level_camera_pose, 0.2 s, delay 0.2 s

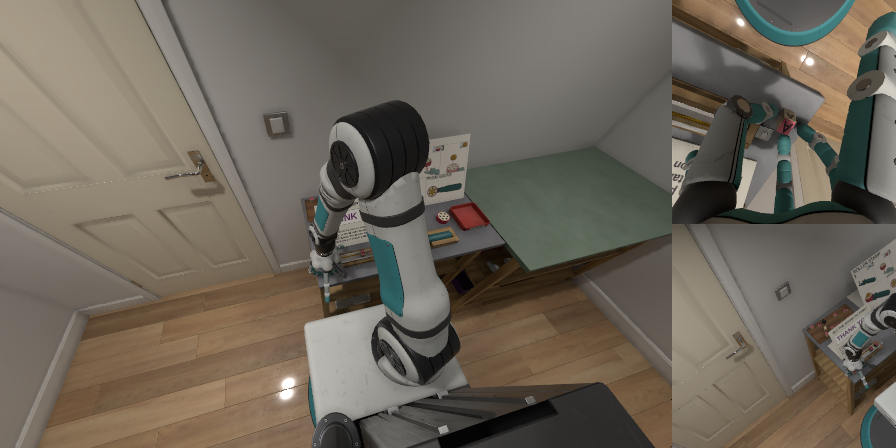R -38 794 375, -1 100 -3, -97 0 24, 34, tips 0 -25 146, 111 -36 131, 15 21 147, -15 20 147, -112 -36 129. Base. Camera 818, 0 80 60, 100 0 0
R491699344499600497403500524034t500500500i500500500m500500500r500500500l500500500 B500500500

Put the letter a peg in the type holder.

R491699343499600498414501551034i502499498l501500501
